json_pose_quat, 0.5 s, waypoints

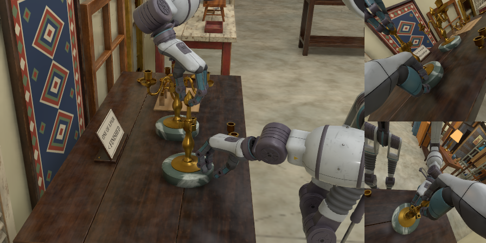R 508 217 258, 1 -2 -100, -87 49 -1, 20, tips 21 37 153, 30 78 155, 6 77 154. L 430 260 47, 35 -18 -92, -81 45 -39, 14, tips 21 -41 153, 30 -76 155, 6 -75 154. Camera 371 1400 741, 12 -90 -43, -99 -14 1
{"right": {"position": [0.508, 0.217, 0.258], "rotation": [0.002, 0.505, -0.863, 0.010], "gripper": 0.020, "thumb": [0.021, 0.037, 0.153], "index": [0.030, 0.078, 0.155], "middle": [0.006, 0.077, 0.154]}, "left": {"position": [0.430, 0.260, 0.047], "rotation": [0.105, -0.498, 0.844, -0.168], "gripper": 0.014, "thumb": [0.021, -0.041, 0.153], "index": [0.030, -0.076, 0.155], "middle": [0.006, -0.075, 0.154]}}

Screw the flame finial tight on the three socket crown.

{"right": {"position": [0.508, 0.219, 0.257], "rotation": [0.002, 0.100, -0.995, 0.004], "gripper": 0.005, "thumb": [0.024, 0.059, 0.147], "index": [0.029, 0.064, 0.150], "middle": [0.006, 0.071, 0.152]}, "left": {"position": [0.428, 0.261, 0.036], "rotation": [0.095, -0.500, 0.845, -0.161], "gripper": 0.012, "middle": [0.006, -0.071, 0.154]}}
